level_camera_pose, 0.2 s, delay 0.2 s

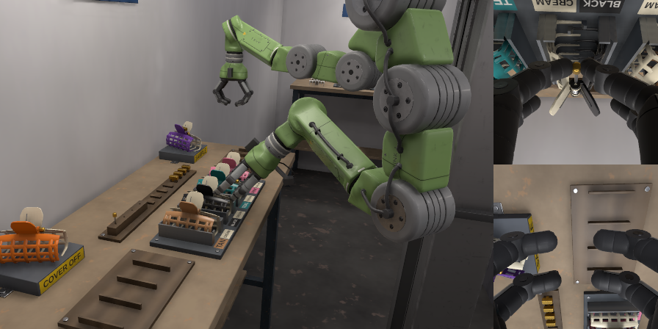R -36 301 1395, 0 100 0, 97 0 -26, 26, tips 18 -21 131, 18 21 131, -18 20 130, -18 -20 130. L -21 393 882, -63 75 18, -26 1 -97, 4, tips 19 10 147, 18 -10 146, -18 -40 147, -18 41 147. Base. Camera 1333, 2 35 94, 100 -4 0
R491575599500600500597500474026t500500500i500500500m500500500r500500500 L495598471437575518474501403004t500500500i500500500m500500500r500500500 B500500500

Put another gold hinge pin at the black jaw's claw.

Rr500501500 L494598471438576517474500403000t499495498i500507497
